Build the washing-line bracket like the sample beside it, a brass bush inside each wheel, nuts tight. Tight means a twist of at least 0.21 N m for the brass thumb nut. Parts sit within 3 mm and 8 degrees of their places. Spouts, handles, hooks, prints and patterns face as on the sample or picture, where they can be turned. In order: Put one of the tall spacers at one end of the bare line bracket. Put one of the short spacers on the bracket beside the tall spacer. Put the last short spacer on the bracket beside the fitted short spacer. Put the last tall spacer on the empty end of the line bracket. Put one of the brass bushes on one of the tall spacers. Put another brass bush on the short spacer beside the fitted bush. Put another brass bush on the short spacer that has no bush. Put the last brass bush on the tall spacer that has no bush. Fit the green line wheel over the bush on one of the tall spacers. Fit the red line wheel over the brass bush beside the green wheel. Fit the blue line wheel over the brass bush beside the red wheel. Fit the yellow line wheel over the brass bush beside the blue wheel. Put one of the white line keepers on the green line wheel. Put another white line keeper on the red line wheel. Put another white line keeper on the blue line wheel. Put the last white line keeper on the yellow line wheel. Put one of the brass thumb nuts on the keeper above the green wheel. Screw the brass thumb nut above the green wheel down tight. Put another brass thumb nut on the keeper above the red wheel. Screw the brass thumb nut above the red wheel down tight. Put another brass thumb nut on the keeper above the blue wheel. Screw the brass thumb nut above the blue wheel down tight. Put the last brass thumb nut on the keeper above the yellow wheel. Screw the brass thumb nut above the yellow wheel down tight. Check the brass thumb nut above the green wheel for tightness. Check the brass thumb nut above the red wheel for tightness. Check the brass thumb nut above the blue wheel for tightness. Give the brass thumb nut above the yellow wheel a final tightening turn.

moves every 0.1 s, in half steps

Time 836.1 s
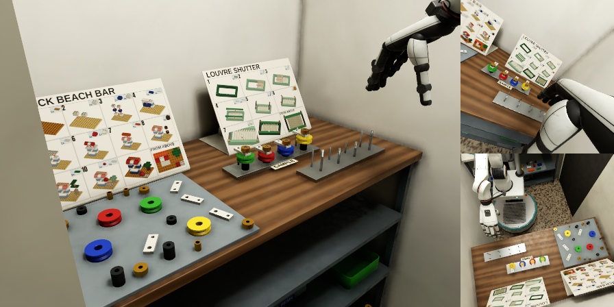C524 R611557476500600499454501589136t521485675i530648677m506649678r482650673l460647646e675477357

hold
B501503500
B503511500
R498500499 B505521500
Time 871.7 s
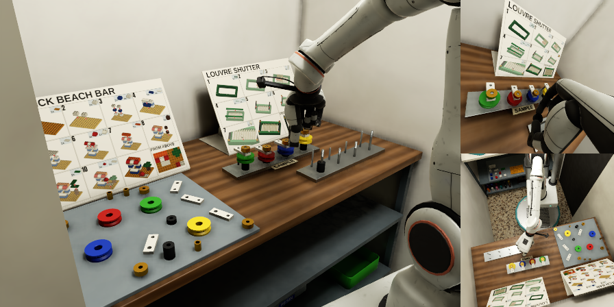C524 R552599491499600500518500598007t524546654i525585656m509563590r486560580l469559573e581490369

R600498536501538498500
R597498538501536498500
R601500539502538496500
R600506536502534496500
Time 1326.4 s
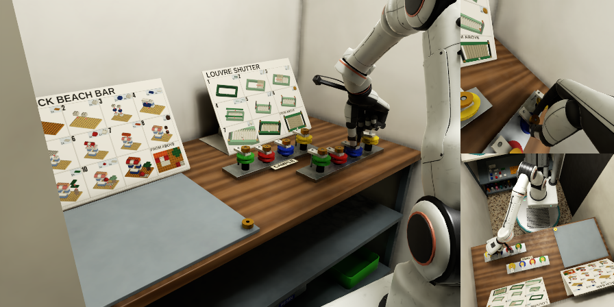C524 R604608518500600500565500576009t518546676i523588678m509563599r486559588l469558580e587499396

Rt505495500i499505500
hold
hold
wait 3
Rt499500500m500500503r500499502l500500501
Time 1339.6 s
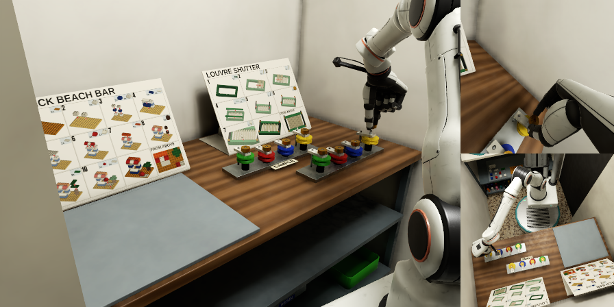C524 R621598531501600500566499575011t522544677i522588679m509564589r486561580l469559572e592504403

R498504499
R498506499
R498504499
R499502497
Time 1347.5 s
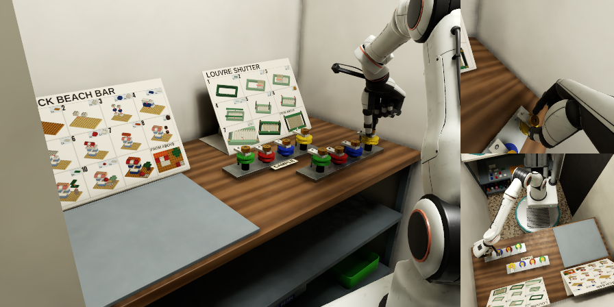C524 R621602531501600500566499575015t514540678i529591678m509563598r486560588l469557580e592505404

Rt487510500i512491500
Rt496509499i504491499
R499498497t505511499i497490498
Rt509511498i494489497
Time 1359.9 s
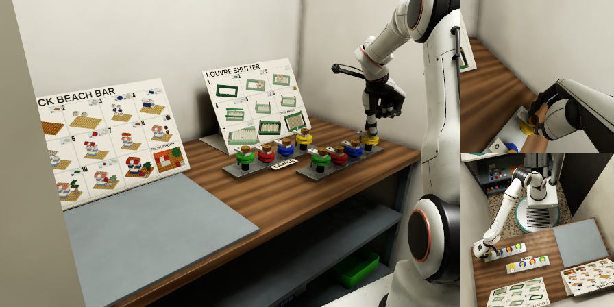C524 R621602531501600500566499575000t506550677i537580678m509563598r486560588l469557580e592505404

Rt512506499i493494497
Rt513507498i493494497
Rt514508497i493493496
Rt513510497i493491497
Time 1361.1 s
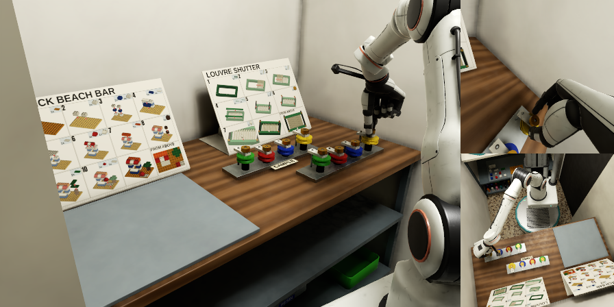C524 R621603531501600500566499575015t513541678i531591679m509563598r486560588l469557580e592505405

Rt489509499i511491499
Rt498510499i502491499
Rt506511499i496490498
Rt509511499i493489497
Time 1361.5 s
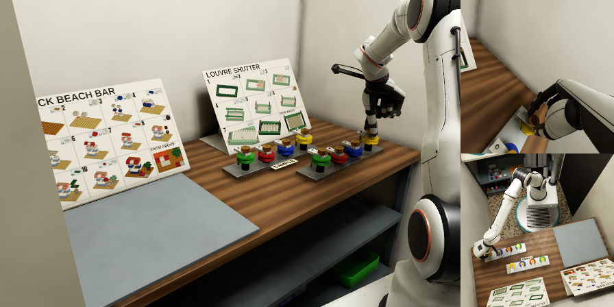C524 R621603531501600500566499575000t504551677i539579678m509563598r486560588l469557580e592505405

Rt510507500i495493498
Rt510506499i496494498
Rt511506499i496495498
Rt511506498i494495497
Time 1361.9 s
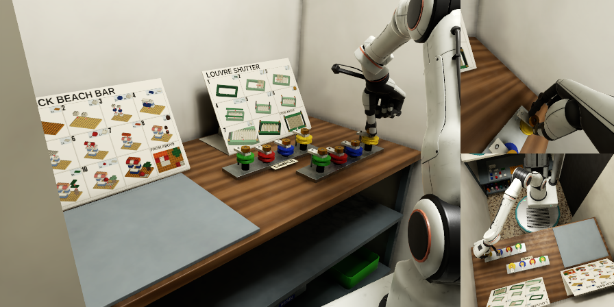C524 R621603531501600500566499575001t507549677i536580679m509563598r486560588l469557580e592505404

Rt512507498i493495497
Rt513508498i493494497
Rt513509497i494492497
Rt512510497i495491497
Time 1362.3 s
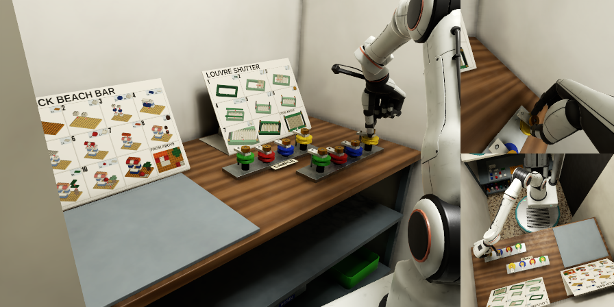C524 R621603531501600500566499575008t515545678i528585679m509563598r486560588l469557580e592505405

Rt510511497i496490497
Rt505499500i497502500
Rt502496500i498505500
Rt500495500i500505500
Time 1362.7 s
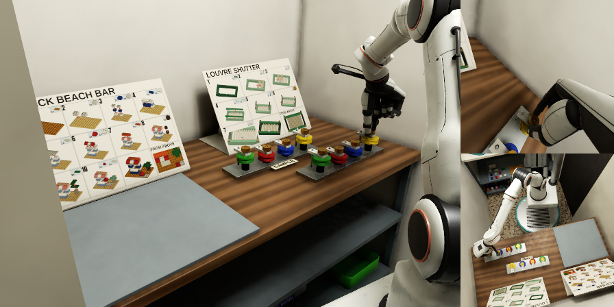C524 R621603531501600501566499575012t522542677i522588679m509563598r486560588l469557580e592505405

Rt495497500i505503500
Rt488502500i512499500
Rt483507500i516494500
Rt485509499i513492499
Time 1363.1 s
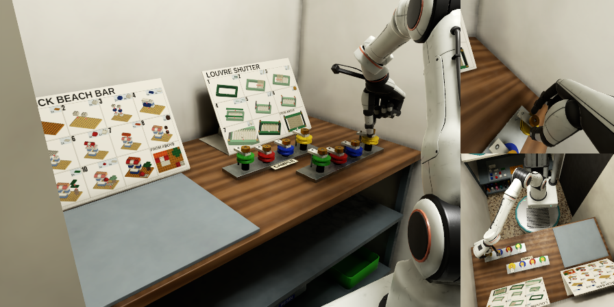C524 R621603531501600500566499575013t509542678i535589679m509563598r486560588l469557580e592505405

Rt494509499i506491499
Rt503510499i498490498
Rt509511499i494489497
Rt510507500i494492498
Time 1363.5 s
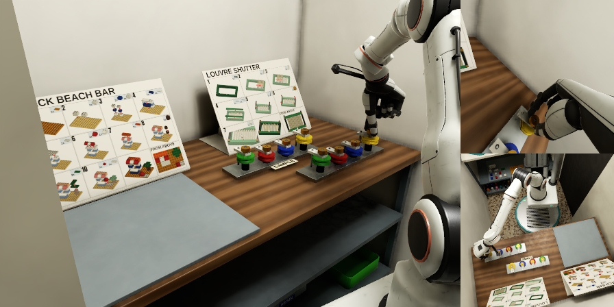C524 R621603531501600500566499575000t504551677i538579678m509563598r486560588l469557580e592505405

Rt510506500
Rt510506499i495494498
Rt511506499i495494498
Rt513506498i494495497
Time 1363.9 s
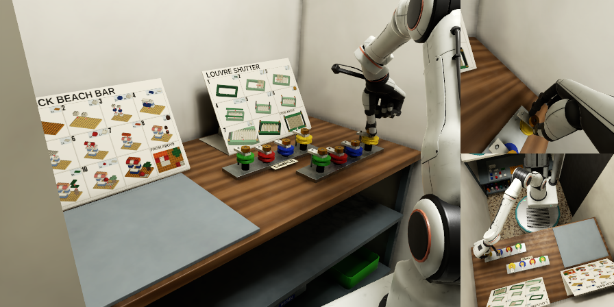C524 R621602531501600500566499575002t507549677i535581679m509563598r486560588l469557580e592505405

Rt514507498i493494497
Rt514508497i493493496
Rt513510497i494491497
Rt510511497i495490497
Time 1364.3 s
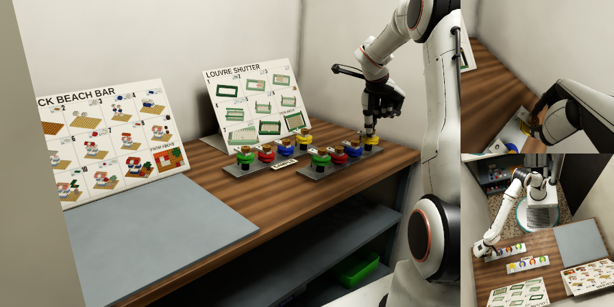C524 R621603531501600500566499575009t518544677i526586679m509563598r486560588l469557580e592505405

Rt504500500i496501500
Rt501497500i498503500
Rt500496500i500505500
Rt497497500i502503500
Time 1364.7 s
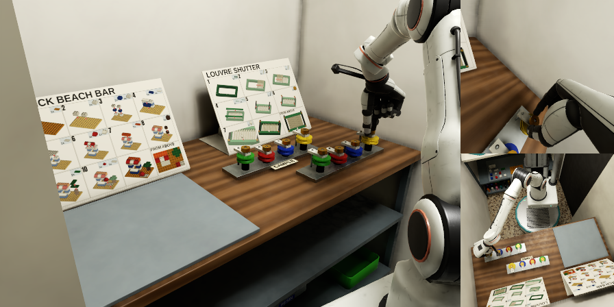C524 R621603531501600500566499575014t522541677i523590679m509563598r486560588l469557580e592505405

Rt491500500i509500500
Rt484505500i514495500
Rt483509499i515492499
Rt490509499i509492499
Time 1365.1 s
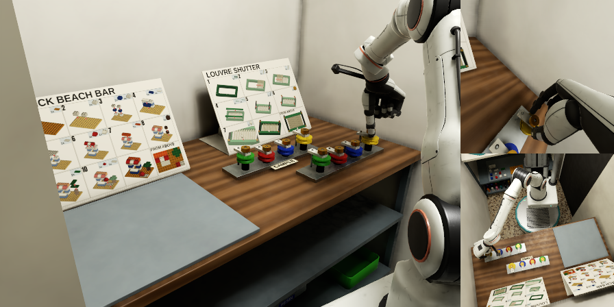C524 R621603531501600500566499575009t506544677i537586679m509563598r486560588l469557580e592505405

Rt500509500i502491499
Rt507511499i495489498
Rt509511499i493489497
Rt510507499i495494498
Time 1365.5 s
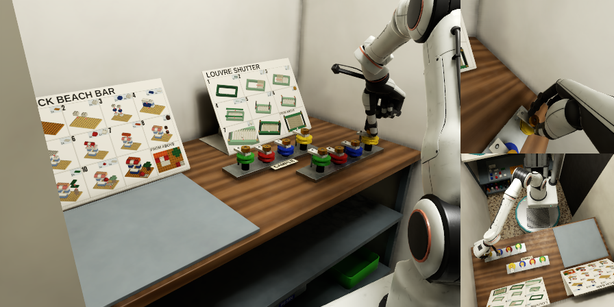C524 R621603531501600500566499575000t504551677i538578678m509563598r486560588l469557580e592505404

R501498498t511506500i496494498
Rt512506499i496495498
Rt512507498i494495497
Rt513508498i493494497
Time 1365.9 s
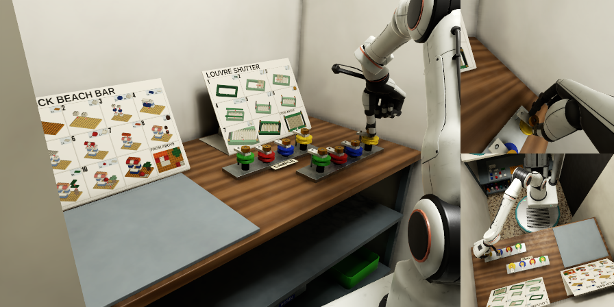C524 R621603531501600500566499575004t509547677i534582679m509563598r486560588l469557580e592505404

Rt513508497i493493496
Rt512509497i493492497
Rt511511497i495491497
Ri497490497
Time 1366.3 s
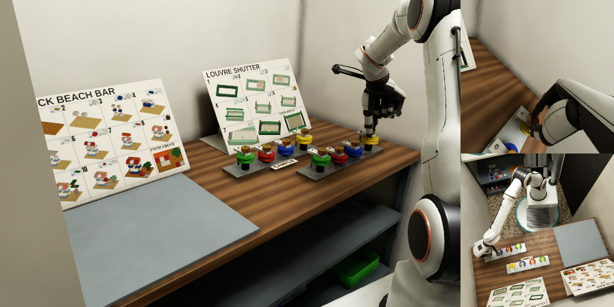C524 R621603531501600500566499575009t519544677i525586679m509563598r486560588l469557580e592505405

Rt503498500i498503500
Rt501495500i498505500
Rt500495500i500505500
R499498497t494498500i506502500
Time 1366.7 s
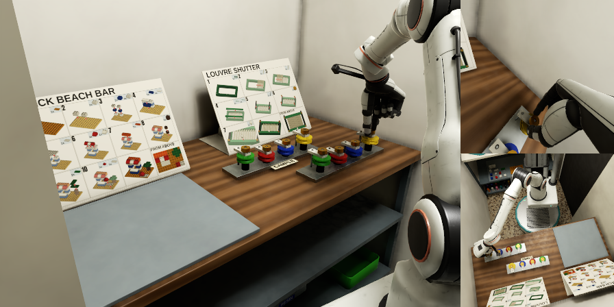C524 R621603531501600500566499575015t521540677i522590678m509563598r486560588l469557580e592505405

Rt487503500i513498500
Rt483508500i516493500
Rt487509500i512492500
Rt495509499i504491499
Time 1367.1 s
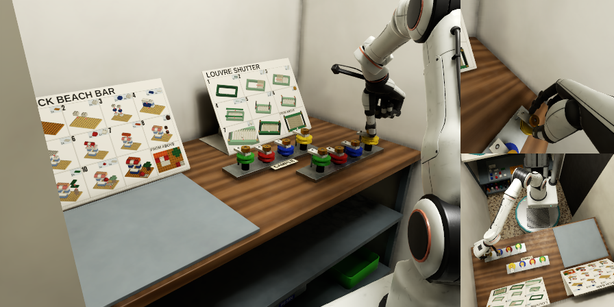C524 R621603531501600500566499575007t504546678i540585679m509563598r486560588l469557580e592505405

Rt504511499i497490498
Rt509511499i494489497
Rt510507500i495493498
Rt510506499i496494498
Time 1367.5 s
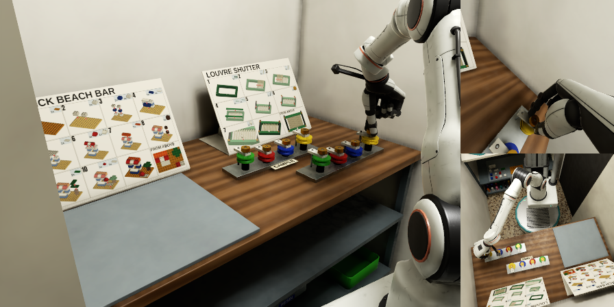C524 R621603531501600500566499575000t505551677i537579678m509563598r486560588l469557580e592505404

Rt510505499i495495498
Rt511506498i494495497
Rt512506498i493495497
Rt513507498i493494497
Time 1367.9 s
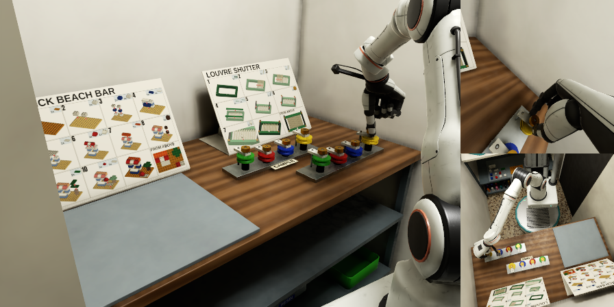C524 R621603531501600500566499575004t510547677i532583678m509563598r486560588l469557580e592505405

Rt513508497i493492497
Rt512510497i494491497
Rt511511497i496490497
Rt504499500i497501500
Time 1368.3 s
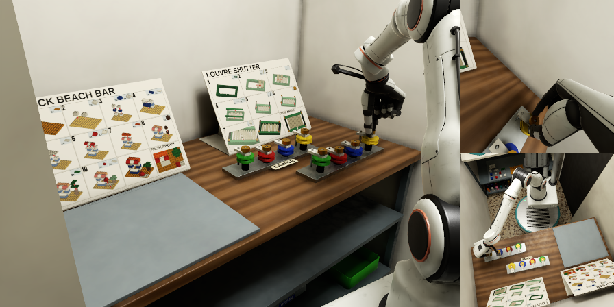C524 R621603531501600501566499575009t520544677i523587679m509563598r486560588l469557580e592505405

Rt502497500i499504500
Rt501495500i500505500
Rt497497500i504503500
Rt489500500i510499500
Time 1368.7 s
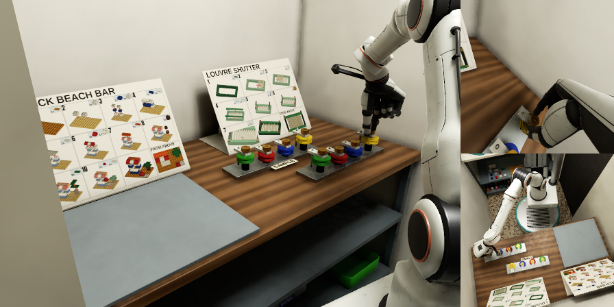C524 R621603531501600500566499575016t521540677i523591679m509563598r486560588l469557580e592505405

R501498498t483506500i515494500
Rt484509500i515492500
Rt492510499i508492499
Rt502510499i500491498
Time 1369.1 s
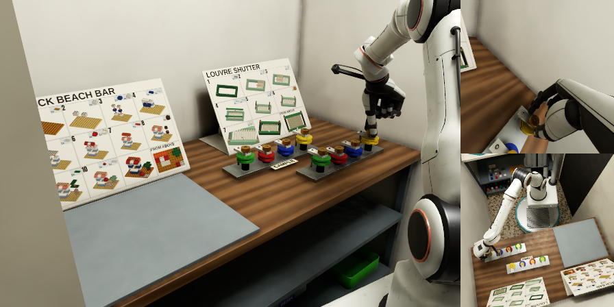C524 R621603531501600500566499575004t502548677i541583679m509563598r486560588l469557580e592505405

Rt508511499i494489497
Rt509511499i494489497
Rt510507500i495493499
Rt510506499i495494498
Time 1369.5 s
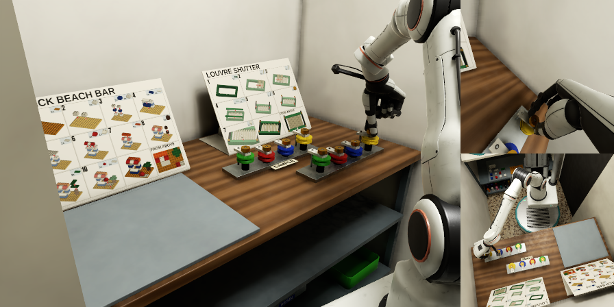C524 R621603531501600500566499575000t505551677i538579678m509563598r486560588l469557580e592505405

Rt511506499i494495497
Rt513506498i494494496
Rt514507498i493494497
Rt514508497i493493497
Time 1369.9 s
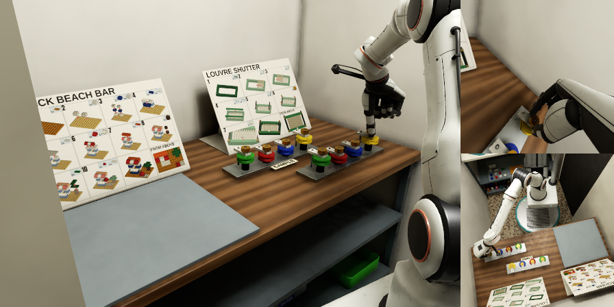C524 R621603531501600500566499575006t511546677i532584678m509563598r486560588l469557580e592505405

Rt513510497i493492497
Rt511512497i495490497
Ri497490497
Rt502498500i498503500
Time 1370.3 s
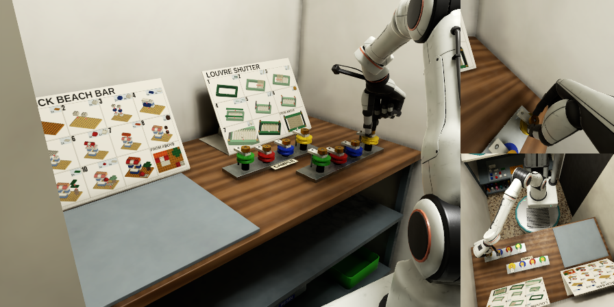C524 R621603531501600500566499575010t522543678i523586679m509563598r486560588l469557580e592505405

Rt500496500i499505500
Rt498496500i502505500
R499498497t492499500i508502500
Rt485504500i514497500
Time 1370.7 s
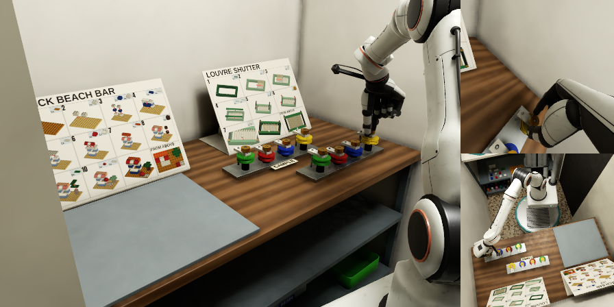C524 R621603531501600500566499575016t519540678i525591679m509563598r486560588l469557580e592505405

Rt483508500i516492500
Rt488509499i510491499
Rt497510499i502491499
Rt506511499i496490498
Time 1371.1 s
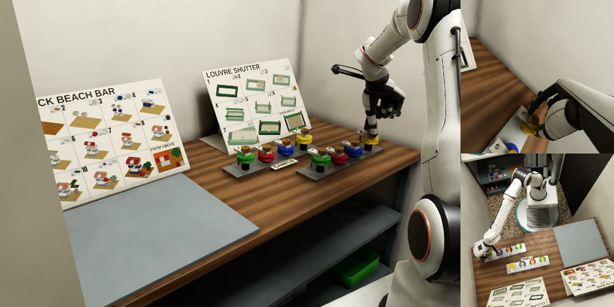C524 R621603531501600500566499575001t503549677i540581678m509563598r486560588l469557580e592505405

Rt509511499i494489498
Rt510507500i495493499
Rt510506500i496495498
Rt511506499i495495497
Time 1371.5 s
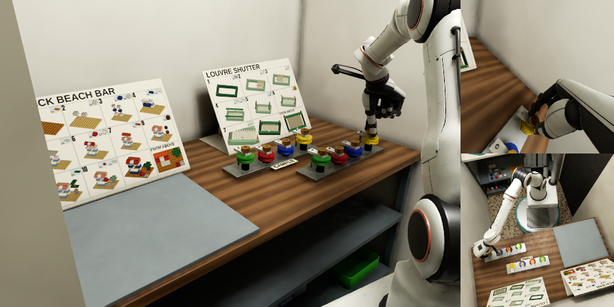C524 R621603531501600501566499575000t506550678i537579679m509563598r486560588l469557580e592505404

Rt511506498i494495497
Rt512506498i493494497
Rt513507497i493494497
Rt513509497i493492497
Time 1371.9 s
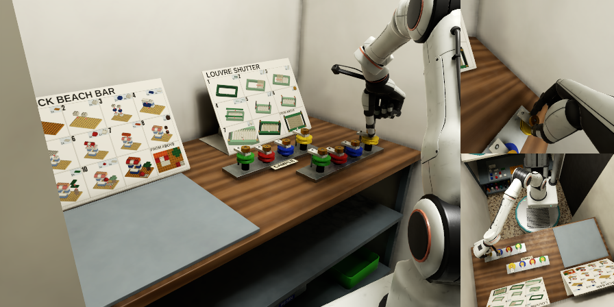C524 R621603531501600500566499575006t513546677i530584679m509563598r486560588l469557580e592505405

Rt512510497i494491497
Rt510511497
Rt504499500i498502500
Rt502496500i500505500
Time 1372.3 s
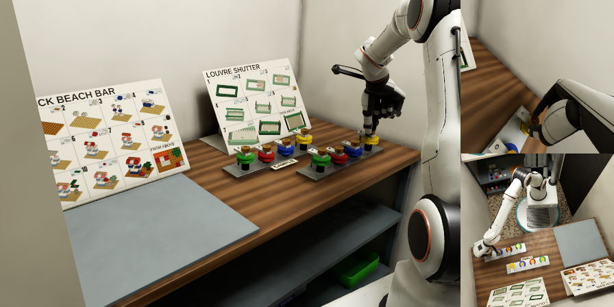C524 R621603531501600501566499575010t521543677i522587679m509563598r486560588l469557580e592505405

Rt500495500
Rt495497500i505503500
Rt488502500i512499500
Rt483507500i515494500
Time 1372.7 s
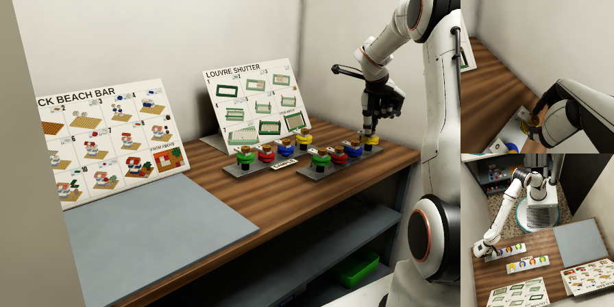C524 R621603531501600500566499575016t516540677i529591679m509563598r486560588l469557580e592505405

Rt485509500i513492500
Rt494509499i506491499
Rt503510499i498490498
Rt509511499i494488497
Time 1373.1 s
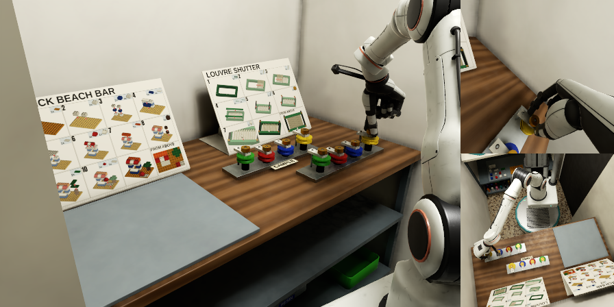C524 R621603531501600500566499575000t504551677i540580678m509563598r486560588l469557580e592505405

Rt510507500i494492498
Rt510506500
Rt510506499i495494497
Rt512506498i495494497
